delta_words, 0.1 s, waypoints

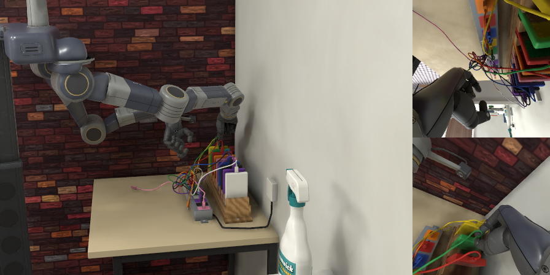R 46 553 1987, -13 99 4, 2 -4 100, 0, tips 14 35 124, 18 49 125, 7 45 63, -10 43 56, -22 42 51. L -66 535 1868, 52 1 -85, 34 -92 19, 10, tips 17 -29 106, 18 -64 108, 6 -43 74, -10 -40 66, -22 -39 60. Base. Camera 739, 0 26 97, 100 1 0

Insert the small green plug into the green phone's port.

R right 2 down 8 near 1 cw 3 open 1t503520493i502482492m500500500r500500500l500500500 L right 1 down 1 away 1 tipaway 0 open 1t500500500i500500500m500500499r500500500l500500500 B500500500
